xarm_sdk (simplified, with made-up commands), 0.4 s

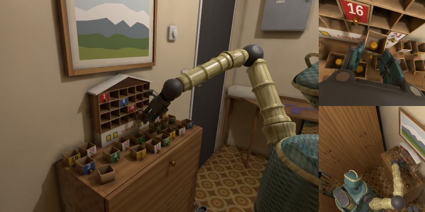R 713 -223 99, 59 -26 -77, -41 -91 -1, 49. Camera 368 634 468, 30 -90 -32, -94 -33 3
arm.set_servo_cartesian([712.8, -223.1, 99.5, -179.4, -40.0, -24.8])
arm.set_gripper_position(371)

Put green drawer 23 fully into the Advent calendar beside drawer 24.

arm.set_servo_cartesian([719.6, -228.1, 98.7, -179.4, -40.0, -24.9])
arm.set_gripper_position(277)
